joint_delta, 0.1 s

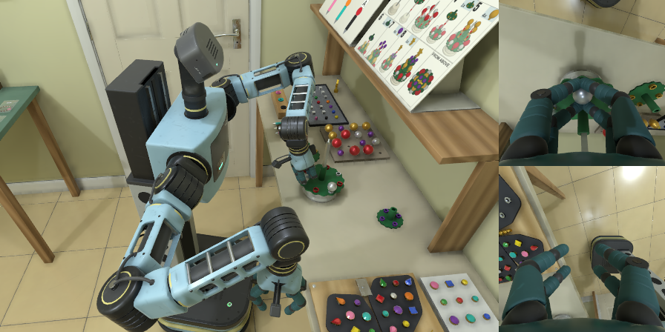R joints 135 96 -108 118 -81 116 24, 336 -422 939, 0 0 -100, -100 -1 0, 36, tips 19 -26 131, 19 26 131, -19 26 131, -19 -26 131. L joints 109 22 -97 118 -87 92 -148, 381 45 868, 22 16 -96, -46 89 4, 0, tips 20 3 127, 19 -7 129, -19 -4 128, -19 6 129. Torso joints 546. Base. Camera 340 -765 1601, -13 74 -65, 99 17 0

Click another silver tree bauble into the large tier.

R500500500500500500500501t500500500i500500500m500500500r500500500 L497499496501495497503500t498480487i500536473m500532475r500465472 B500500500
